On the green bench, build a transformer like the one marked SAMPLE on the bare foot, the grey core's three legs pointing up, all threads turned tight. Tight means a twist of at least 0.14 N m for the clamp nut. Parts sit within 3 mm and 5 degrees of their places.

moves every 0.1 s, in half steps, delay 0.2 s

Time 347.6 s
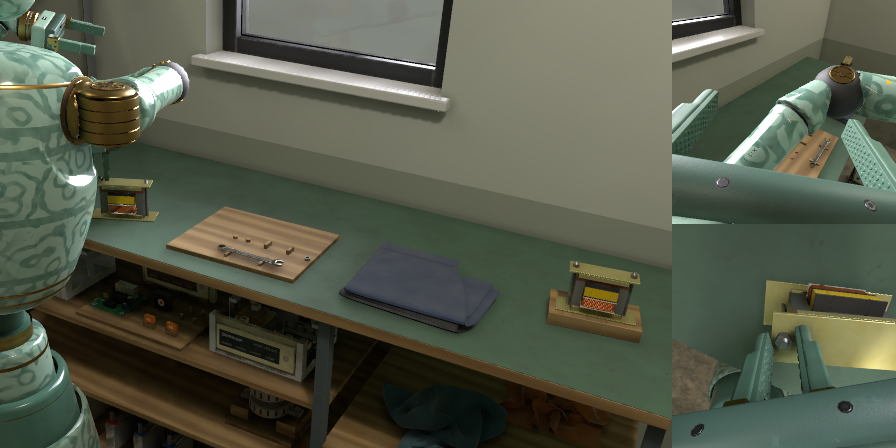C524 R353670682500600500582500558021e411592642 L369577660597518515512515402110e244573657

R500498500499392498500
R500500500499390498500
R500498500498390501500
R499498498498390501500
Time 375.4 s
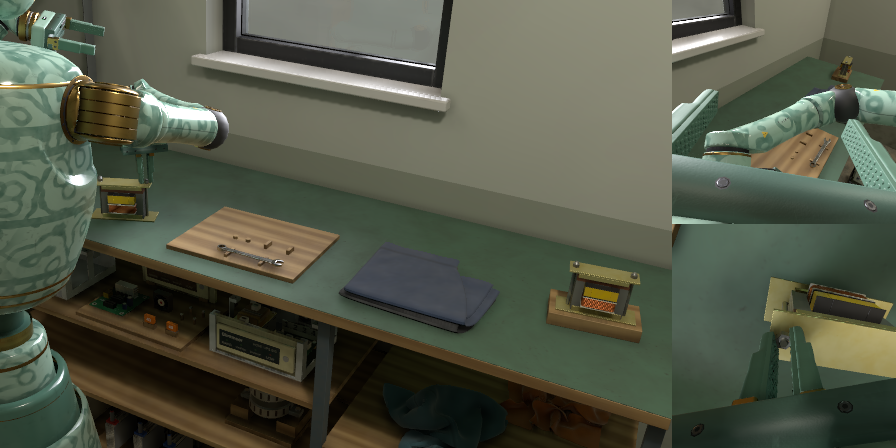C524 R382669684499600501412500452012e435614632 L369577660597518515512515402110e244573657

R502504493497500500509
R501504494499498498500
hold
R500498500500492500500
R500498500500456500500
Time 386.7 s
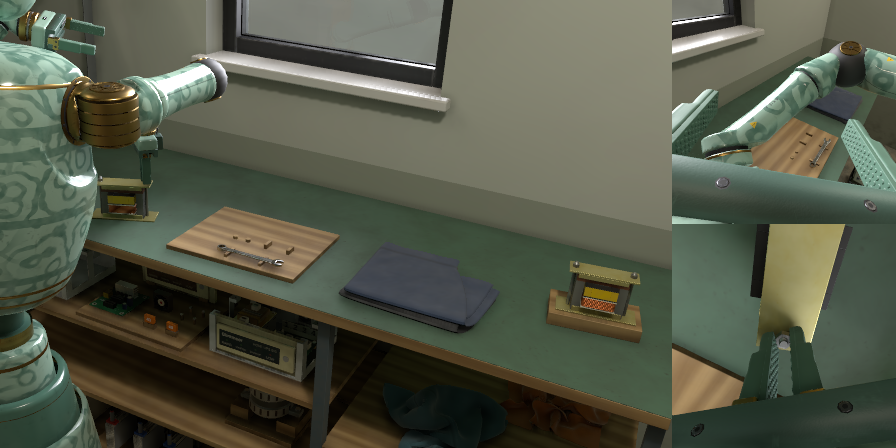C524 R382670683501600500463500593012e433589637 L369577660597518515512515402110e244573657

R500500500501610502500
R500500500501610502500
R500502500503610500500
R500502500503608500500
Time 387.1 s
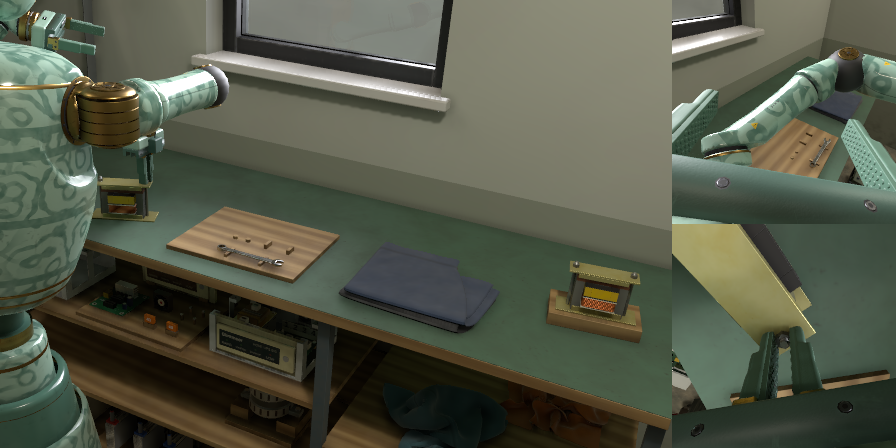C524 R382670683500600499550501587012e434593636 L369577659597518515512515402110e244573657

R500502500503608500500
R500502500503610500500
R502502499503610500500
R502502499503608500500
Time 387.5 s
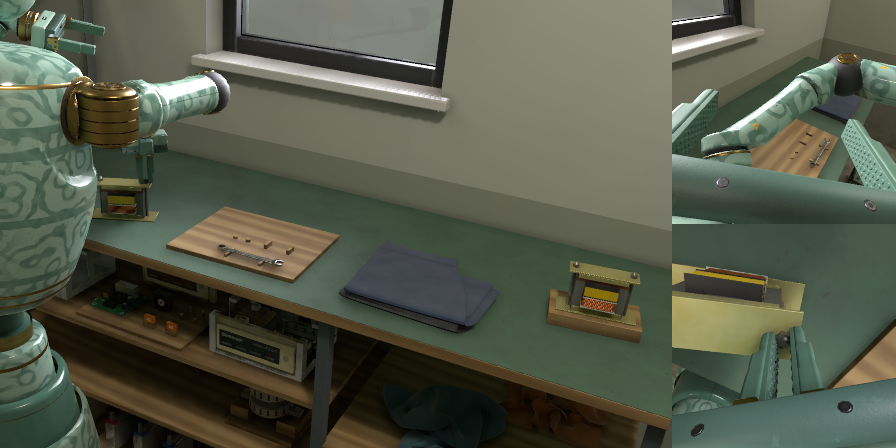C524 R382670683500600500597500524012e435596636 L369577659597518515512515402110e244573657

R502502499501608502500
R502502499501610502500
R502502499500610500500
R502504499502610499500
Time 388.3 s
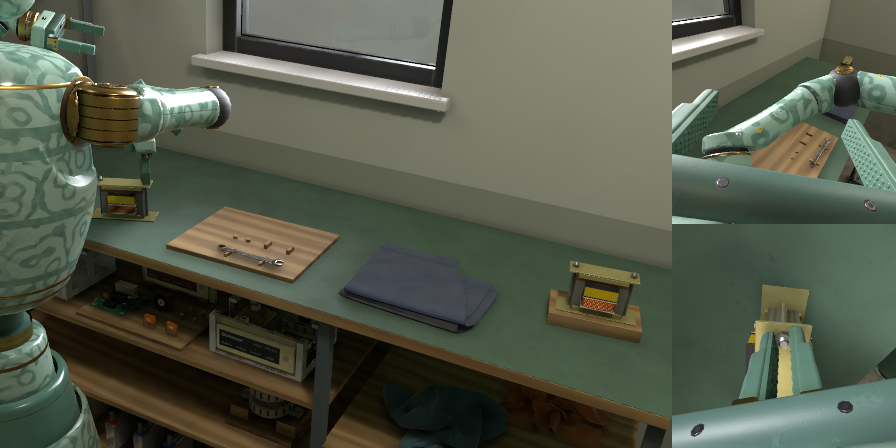C524 R382670684500600500531500405012e436603635 L369577660597518515512515402110e244573657

R502504496500610500500
R502504496500610500500
R502504496500608500500
R503504495502602499500
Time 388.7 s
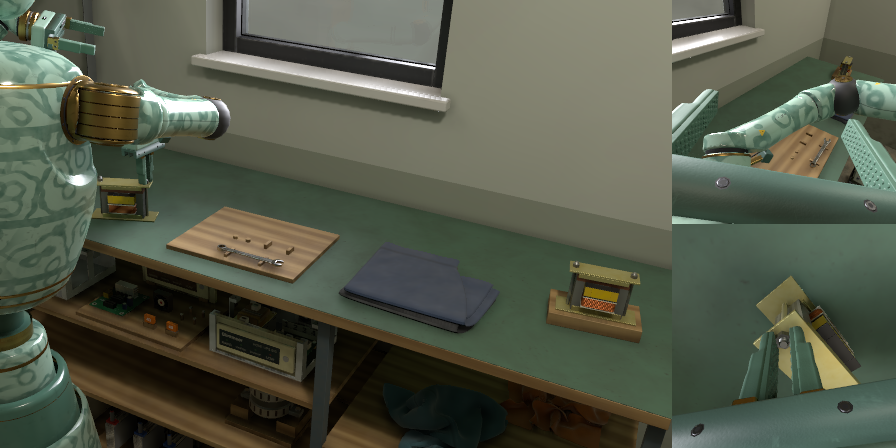C524 R382669684500600500443500418012e435610633 L369577660597518515512515402110e244573657

R502504493500564500500
R502504493500524500500
hold
hold
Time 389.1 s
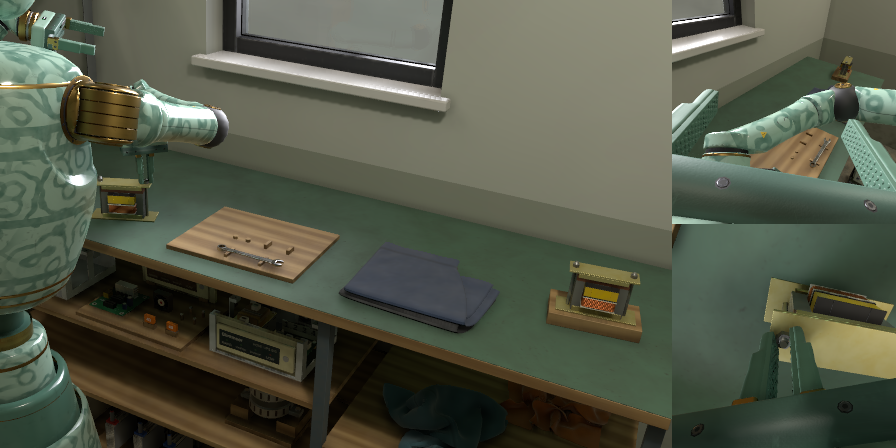C524 R382669684500600501411500454012e435613632 L369577660597518515512515402110e244573657

R501504494499500498510
R501504494497500500509
hold
R502502499
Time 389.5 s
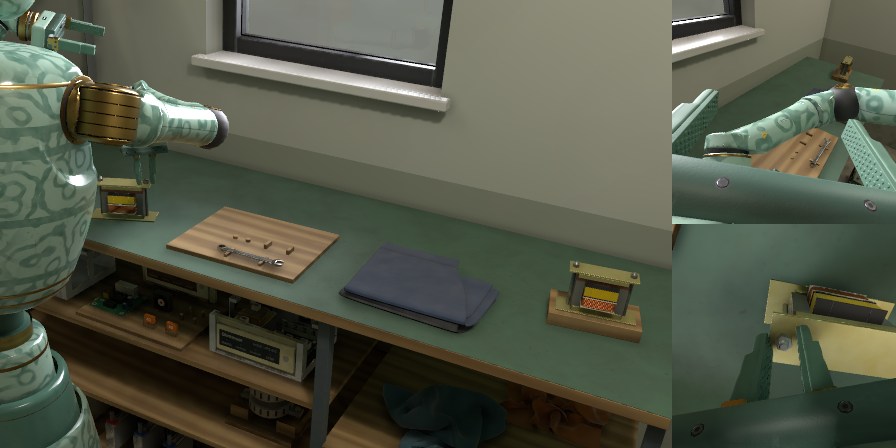C524 R382670684500600500411500454021e435613632 L369577659597518515512515402110e244573657

R502502499502490499500
R502502499500454500500
R502502499499414498500
R502502499499394498500
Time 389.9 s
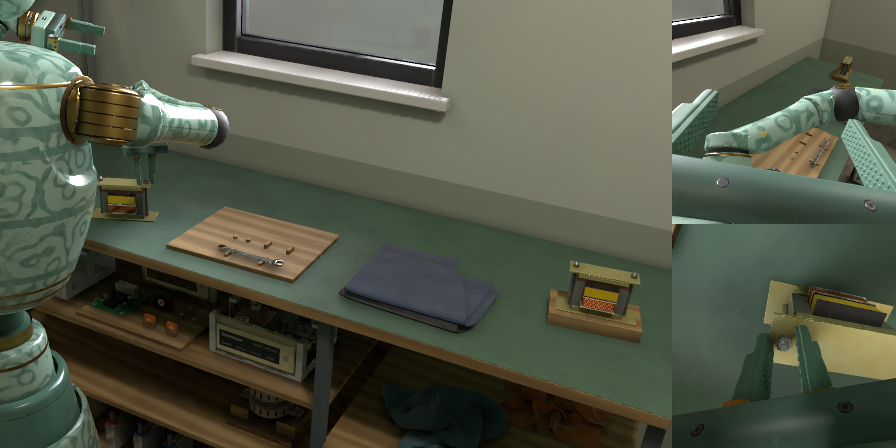C524 R382670684499600500418500443021e435612632 L369577659597518515512515402110e244573657

R502502499499390498500
R502502499499390498500
R502500499499390498500
R502500499499390498500
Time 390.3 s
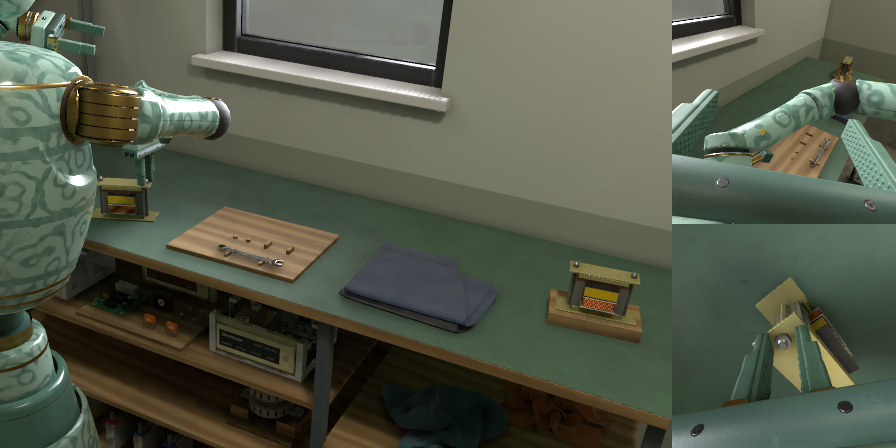C524 R382670684500600500483500402021e436607633 L369577660597518515512515402110e244573657

R503500500499390498500
R502500499497390500500
R500500500498390501500
R499500498498390501500
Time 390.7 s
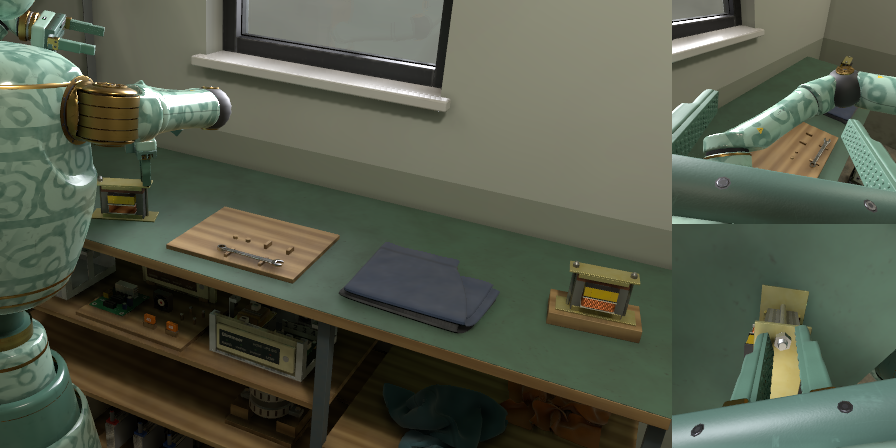C524 R383670684500600500559500419021e436602634 L369577659597518515512515402110e244573657

R499500498500390500500
R499498498499390498500
R499498498499392498500
R500498500500392500500
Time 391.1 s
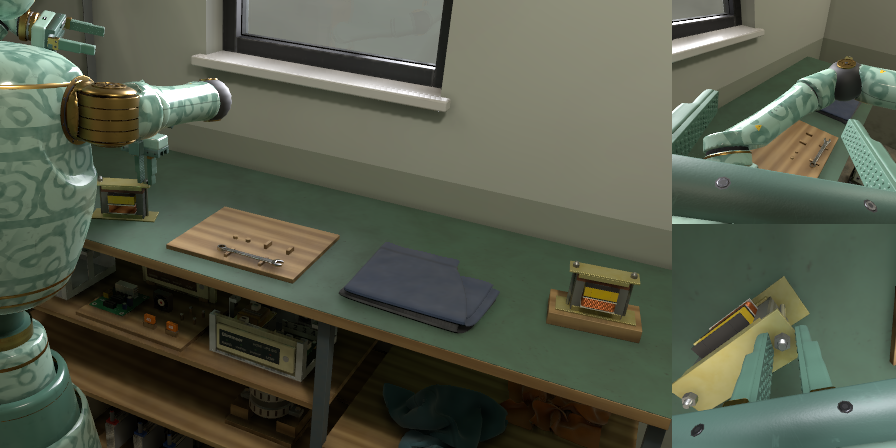C524 R382670683500600500599500487021e435598635 L369577660597518515512515402110e244573657

R498498501500390500500
R500498500500390500500
R500498500499390498500
R500498500499392498500
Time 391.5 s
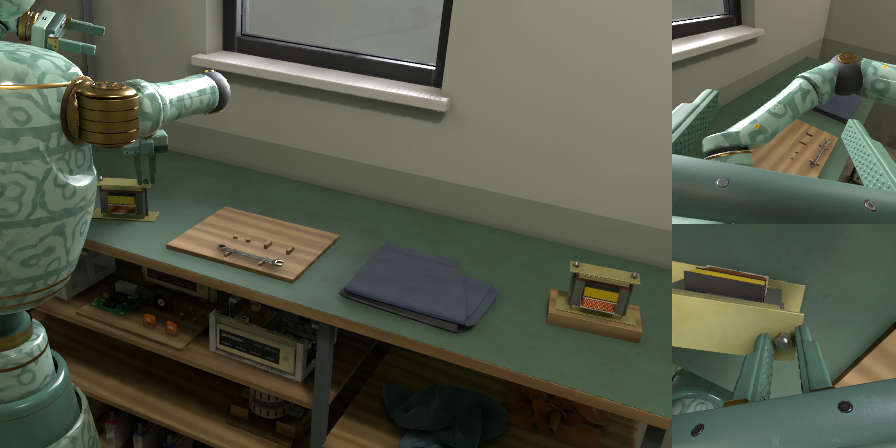C524 R382670683500600500584500555021e435595636 L369577660597518515512515402110e244573657

R500498500500392500500
R499498498498390501500
R500498500497390500500
R500500500499390498500
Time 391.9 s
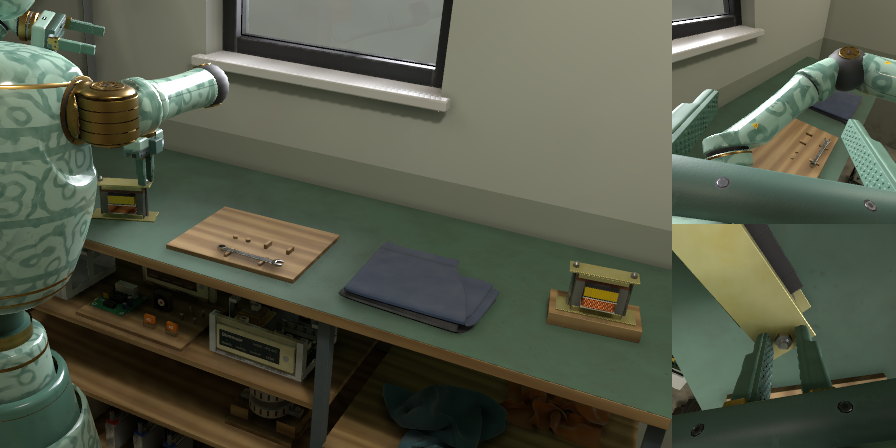C524 R382670683500600500519500598021e434591636 L369577660597518515512515402110e244573657

R500498500499392498500
R499498498500392500500
R500498500500398500500
R500500500499434498500
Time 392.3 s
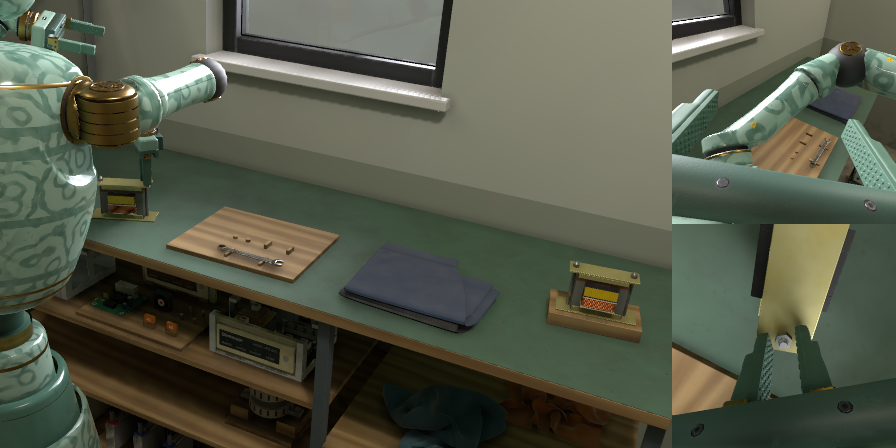C524 R382670683500600500435500576021e433588637 L369577660597518515512515402110e244573657

R500498500499476498500
hold
R500498497500500500479
hold
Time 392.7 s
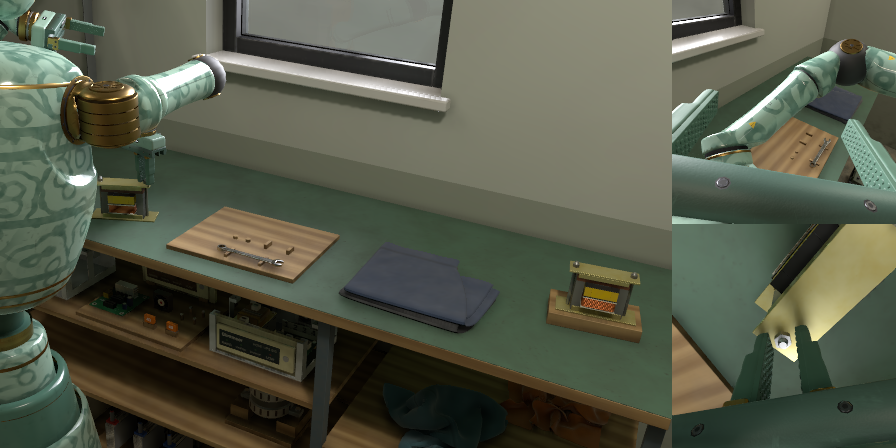C524 R382670684500600500415500553021e432587637 L369577660597518515512515402110e244573657

R500500500
hold
R500500500500508500500
R500500500501546502500
R500500500501588502500
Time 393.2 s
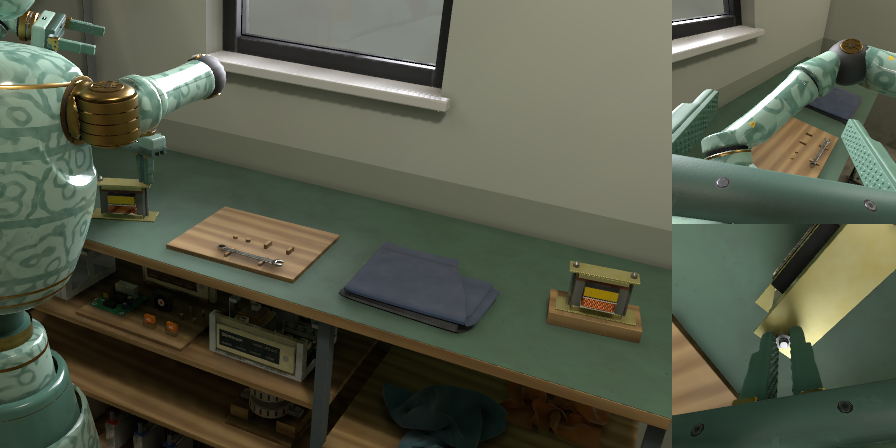C524 R382670683500600500415500553012e432587637 L369577659597518515512515402110e244573657

R500500500501608502500
R500500500501612502500e507518497
R500500500503612500500
R500500500503612500500
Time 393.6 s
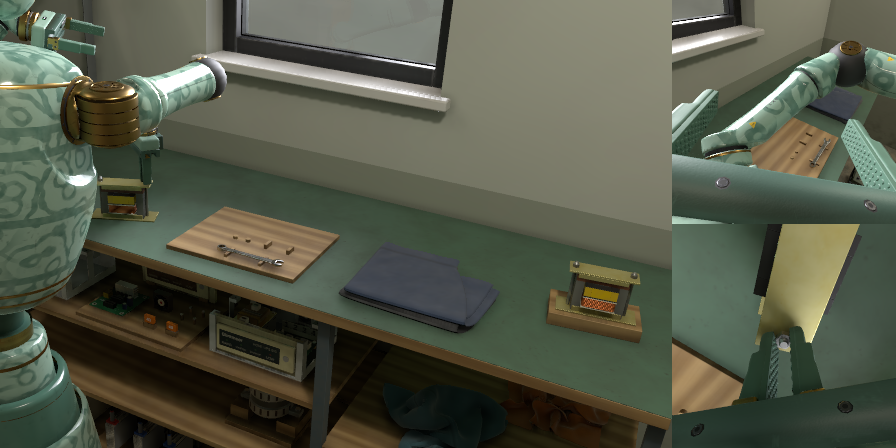C524 R382670683500600500454501589012e433588637 L369577659597518515512515402110e244573657

R500500500503612500500
R500502500503612500500
R500502500503612500500
R500502500503612500500
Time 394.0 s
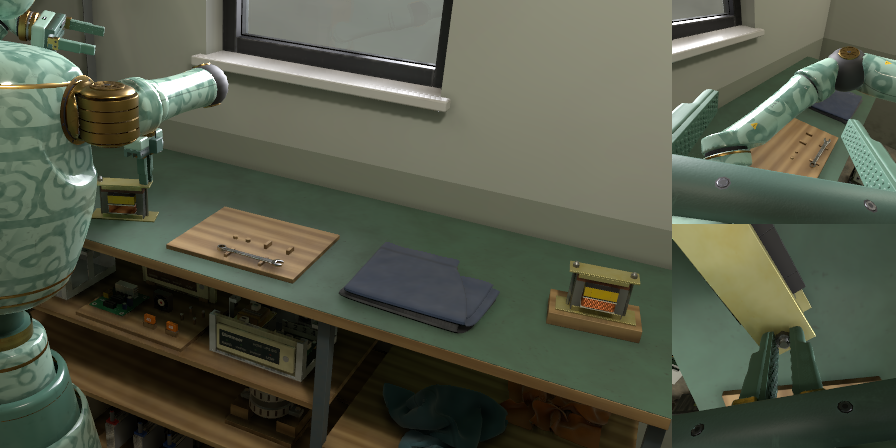C524 R382670683500600499534500594012e434592636 L369577659597518515512515402110e244573657

R500502500503612500500
R502502499503612500500
R502502499503612500500
R502502499503612500500
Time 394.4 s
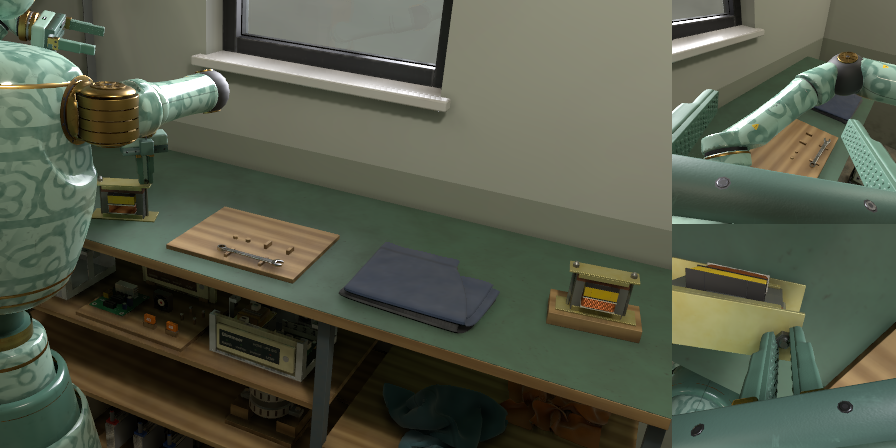C524 R382670683500600500596500529012e435596636 L369577659597518515512515402110e244573657

R502502499501612502500
R502504499501614502500
R502504499500614500500e503528495
R502504499502610499500
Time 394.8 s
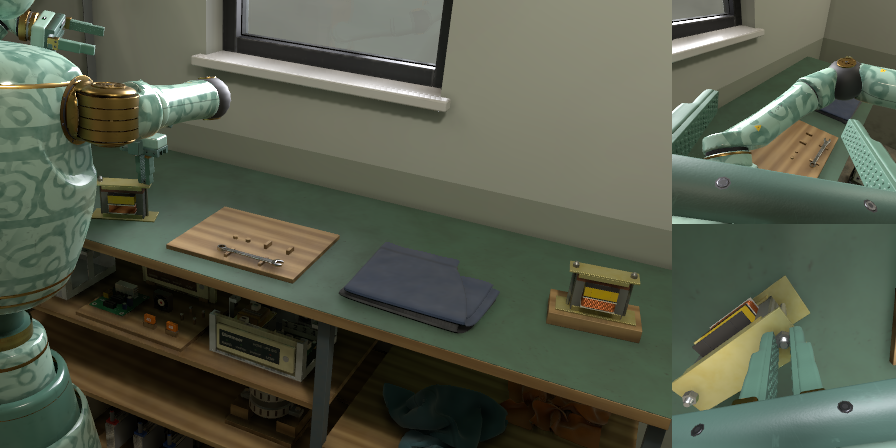C524 R382670684500600500591500459012e435599635 L369577660597518515512515402110e244573657

R502504499502596499500
R503504497500580500500
R502504496501574502500
R502504496500574500500
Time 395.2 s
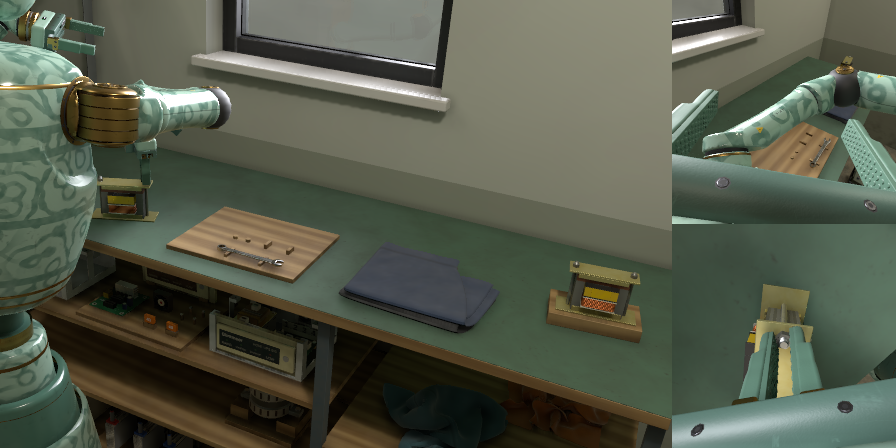C524 R382670684500600500530500404012e436604634 L369577660597518515512515402110e244573657

R502504496500572500500
R502504496500568500500
R502504496500544500500
hold
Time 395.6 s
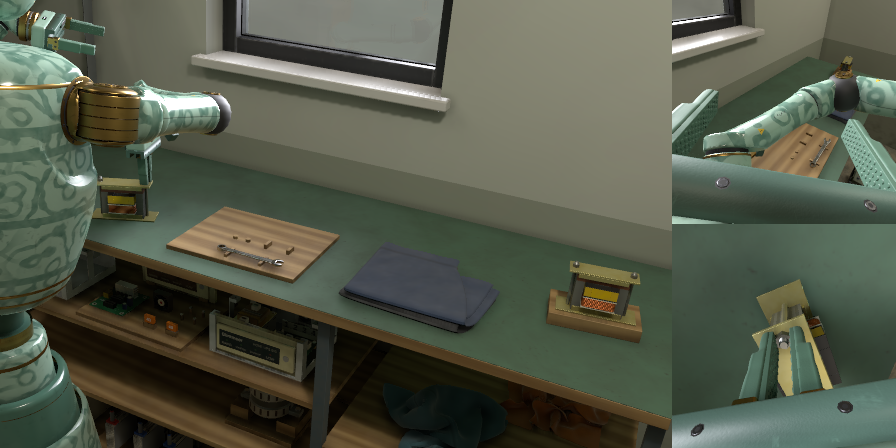C524 R382670684500600501478500402012e436607633 L369577660597518515512515402110e244573657

hold
hold
R502504496499502498510
R502504496499500498509
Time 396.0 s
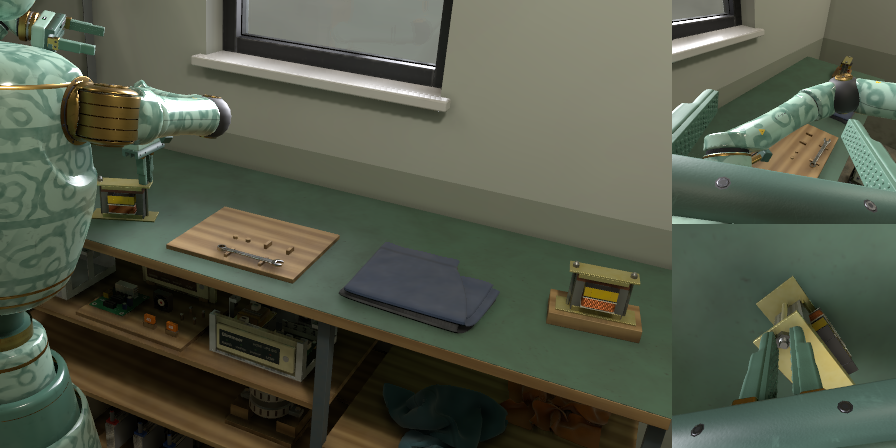C524 R382670684500600501466500406012e436608633 L369577660597518515512515402110e244573657

hold
R502502499500500500500
hold
hold
R502474499
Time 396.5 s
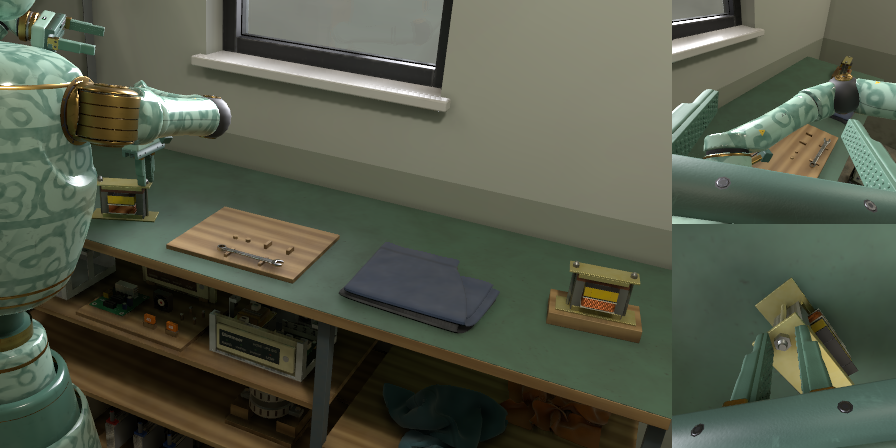C524 R382670683500600500465500406021e436608633 L369577659597518515512515402110e244573657

R502448496502496499539
R502440483506484498500
R503452469512474498500
R506462459515468496500
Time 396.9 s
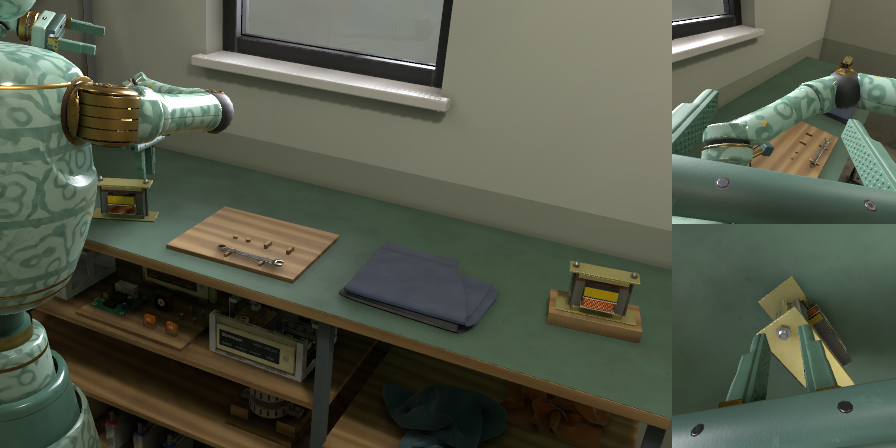C524 R383662682501600502469502405057e438603633 L369577660597518515512515402110e244573657

R506468459515466496500
R506470459515466496500
R506470459515466496500
R506470459515466496500
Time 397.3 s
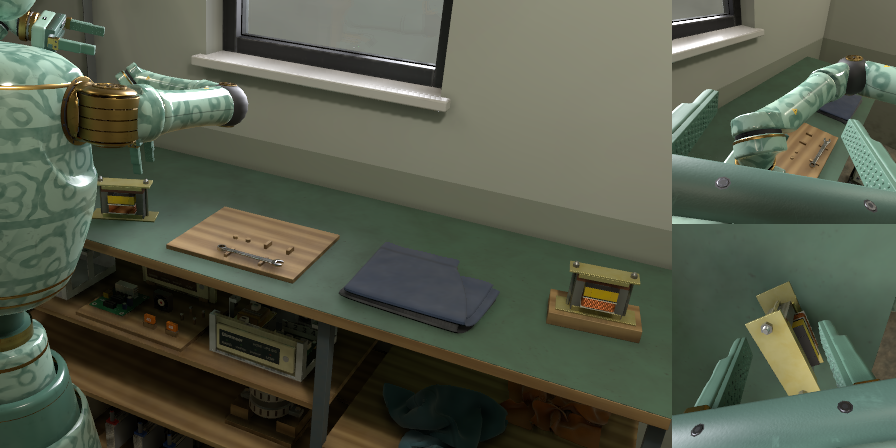C524 R384655674501599514493514401060e447598629 L369577660597518515512515402110e244573657

R504472458515466496500
R504470461516466497500
R504470461515466496500
R505472462515470496500
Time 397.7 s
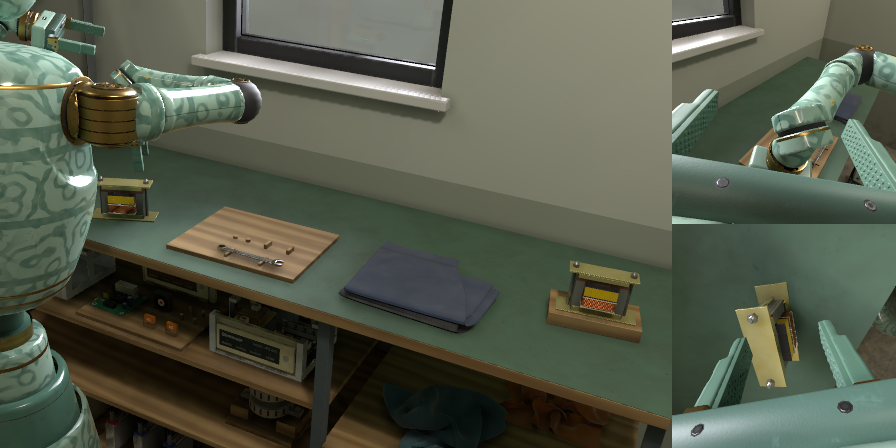C524 R386648665499596527518526405060e455594623 L369577660597518515512515402110e244573657

R502476465513472497500
R502480470510476497500
R502484480506484498500
R501492489504492499500
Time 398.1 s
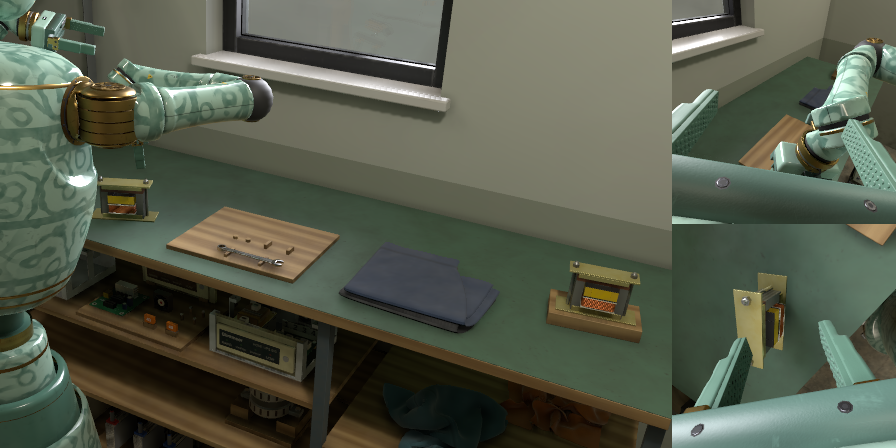C524 R387643658495593536537535414060e460591618 L369577659597518515512515402110e244573657

hold
hold
hold
hold
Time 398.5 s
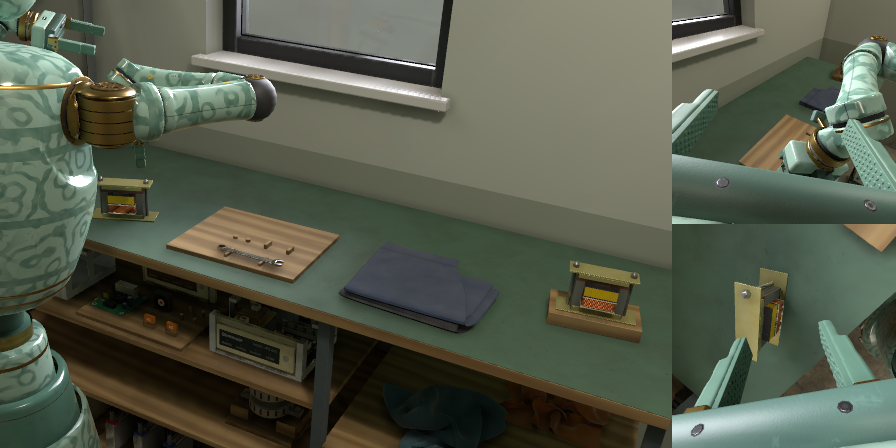C524 R387642657494592538541537416060e461591617 L369577660597518515512515402110e244573657

hold
hold
hold
hold
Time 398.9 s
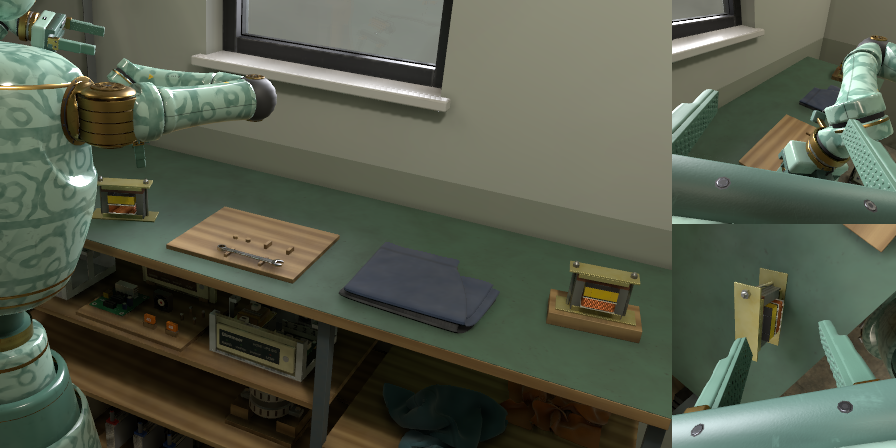C524 R387642657494593537540537416060e461591617 L369577660597518515512515402110e244573657

hold
hold
hold
hold
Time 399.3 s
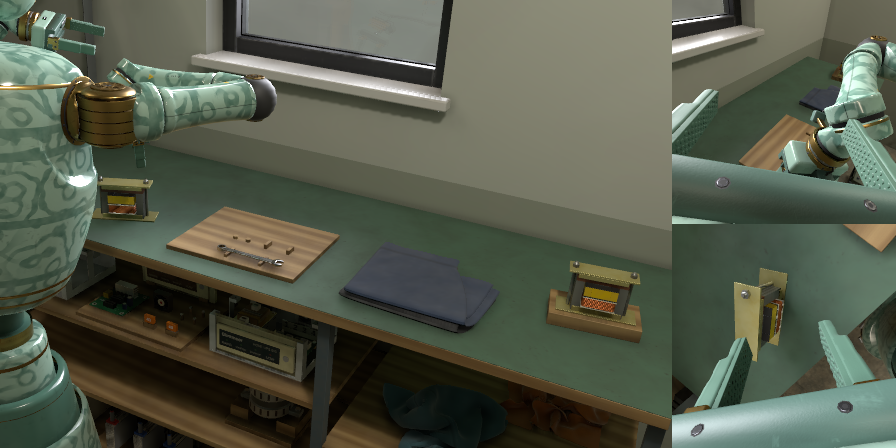C524 R387642657494593537540537416060e461591617 L369577660597518515512515402110e244573657

done
